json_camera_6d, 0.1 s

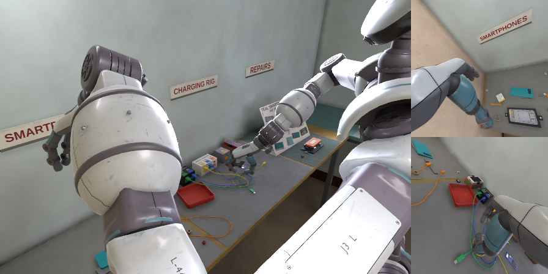R 165 171 1313, -3 89 45, -96 -15 23, 19, tips 24 31 133, 25 85 135, 9 55 93. L -268 65 631, 0 90 44, 95 13 -27, 119, tips 22 14 152, 30 -130 154, 6 -130 154. Base. Camera 825, 0 -90 -44
{"right": {"position": [0.165, 0.171, 1.313], "rotation": [-0.276, 0.427, -0.861, -0.961, -0.148, 0.235], "gripper": 0.019, "thumb": [0.024, 0.031, 0.133], "index": [0.025, 0.085, 0.135], "middle": [0.009, 0.055, 0.093]}, "left": {"position": [-0.268, 0.065, 0.631], "rotation": [0.302, -0.419, 0.856, 0.953, 0.133, -0.271], "gripper": 0.119, "thumb": [0.022, 0.014, 0.152], "index": [0.030, -0.130, 0.154], "middle": [0.006, -0.130, 0.154]}, "base": [0.000, 0.000, 0.000]}

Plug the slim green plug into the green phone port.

{"right": {"position": [0.179, 0.178, 1.318], "rotation": [-0.096, 0.436, -0.895, -0.995, -0.065, 0.075], "gripper": 0.019, "thumb": [0.024, 0.031, 0.133], "index": [0.025, 0.085, 0.135], "middle": [0.009, 0.055, 0.093]}, "left": {"position": [-0.269, 0.066, 0.632], "rotation": [0.302, -0.418, 0.857, 0.953, 0.131, -0.271], "gripper": 0.119, "thumb": [0.022, 0.014, 0.152], "index": [0.030, -0.130, 0.154], "middle": [0.006, -0.130, 0.154]}, "base": [0.000, 0.000, 0.000]}
